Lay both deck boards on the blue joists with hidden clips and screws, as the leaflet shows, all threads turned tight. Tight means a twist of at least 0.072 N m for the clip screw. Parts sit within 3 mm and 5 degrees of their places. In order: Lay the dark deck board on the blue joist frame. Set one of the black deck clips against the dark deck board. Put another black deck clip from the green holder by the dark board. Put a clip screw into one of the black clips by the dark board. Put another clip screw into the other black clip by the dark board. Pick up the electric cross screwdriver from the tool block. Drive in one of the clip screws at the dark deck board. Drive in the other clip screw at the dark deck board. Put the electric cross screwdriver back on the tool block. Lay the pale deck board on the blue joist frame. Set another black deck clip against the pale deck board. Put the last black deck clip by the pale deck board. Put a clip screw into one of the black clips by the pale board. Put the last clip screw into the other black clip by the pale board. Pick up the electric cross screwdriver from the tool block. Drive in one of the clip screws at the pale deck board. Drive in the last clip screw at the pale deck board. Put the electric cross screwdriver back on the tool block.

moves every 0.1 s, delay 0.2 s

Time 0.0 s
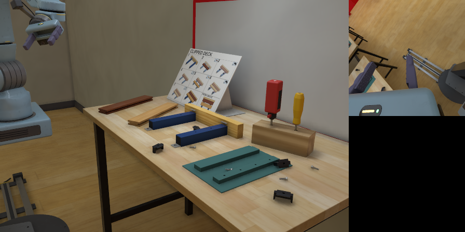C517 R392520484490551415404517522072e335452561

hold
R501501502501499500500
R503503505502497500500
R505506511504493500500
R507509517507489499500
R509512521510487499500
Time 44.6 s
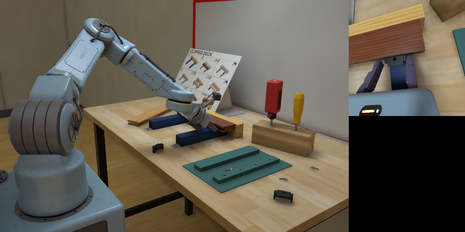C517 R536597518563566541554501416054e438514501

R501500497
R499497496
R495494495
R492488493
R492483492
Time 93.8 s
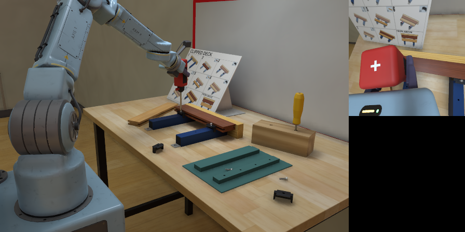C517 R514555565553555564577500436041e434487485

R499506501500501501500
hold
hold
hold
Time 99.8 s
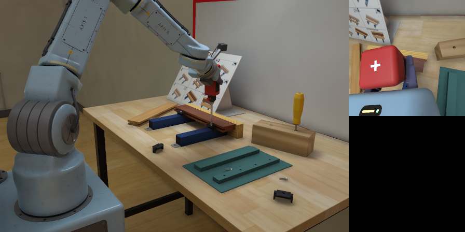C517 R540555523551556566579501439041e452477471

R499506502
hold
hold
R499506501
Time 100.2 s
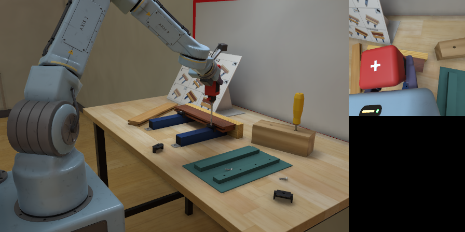C517 R540555523551556566579501439041e452477471

hold
hold
R499507502
hold
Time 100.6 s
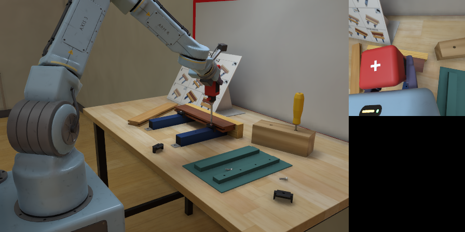C517 R540555523551555566579501439041e452477472

hold
hold
hold
hold
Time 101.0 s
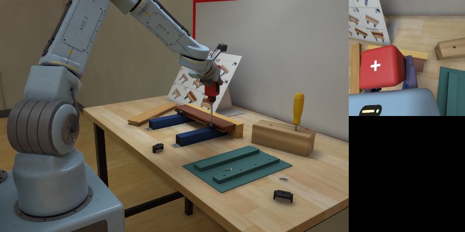C517 R540555523551555566579501439041e452477472

hold
hold
hold
hold
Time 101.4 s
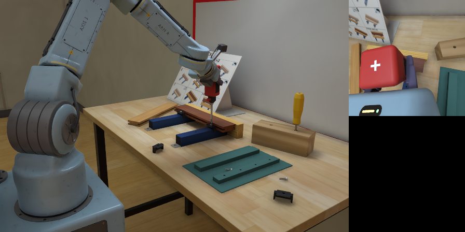C517 R540555523551555566579500439041e452477472

hold
hold
hold
hold
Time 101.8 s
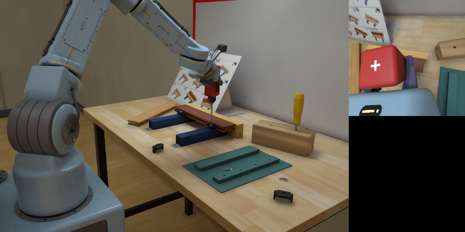C517 R540555523551556566579500439041e452477472

hold
hold
hold
R500506500
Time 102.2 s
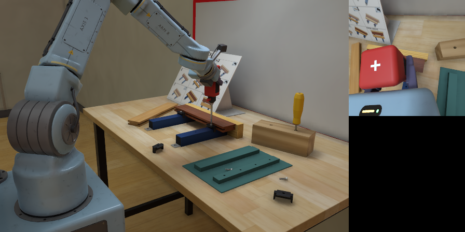C517 R540555523550556566580500439041e452477472

hold
hold
hold
hold
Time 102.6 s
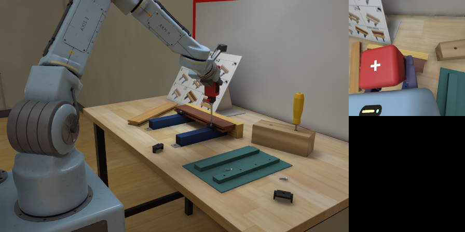C517 R540555523550556567580500440041e452477472

R500504500499501501500
R500502501499499501500
R499499501
R499495501500498501500
R499491500
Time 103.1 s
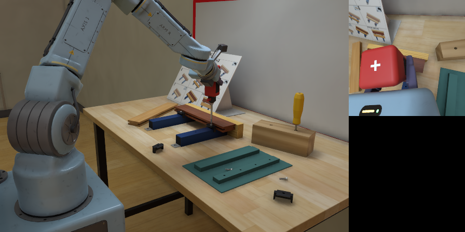C517 R540555523549556567581500441041e453477472

R500489499
R500494499
R500498500
hold
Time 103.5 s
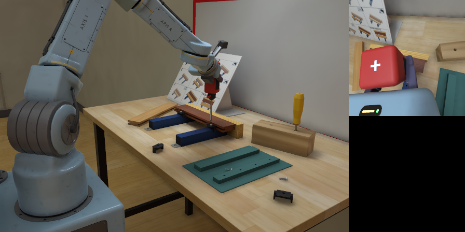C517 R540552523547556568582501442041e453475469

hold
R505498498
R512497496500501500500
R523496494
R532494492500502500500
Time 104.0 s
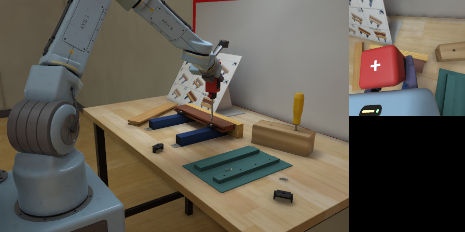C517 R542552523548556568581501442041e453475469

R541493489500503500500
R545492488500503500500
R547492487500502500500
R545492487500502500500
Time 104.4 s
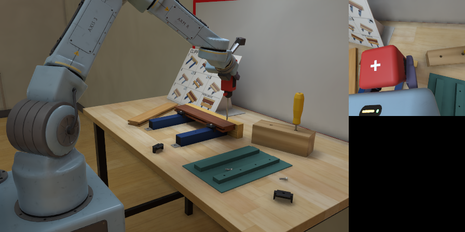C517 R554550520550556566580500440041e462478468

R542492488501503500500
R537493490
R526495493500502500500
R515496496
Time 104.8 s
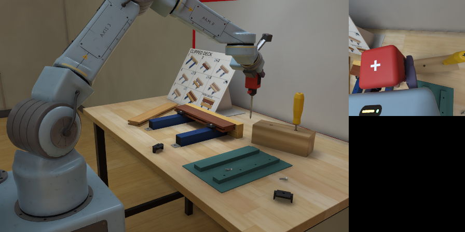C517 R576546514552556564577501436041e475483467

R506497498
hold
hold
hold
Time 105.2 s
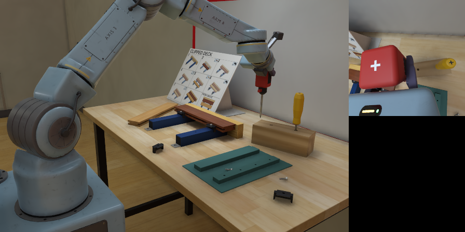C517 R582545512553556563576500435041e480486466

hold
R504500497
R509501494
R514503489501500500500e511507499
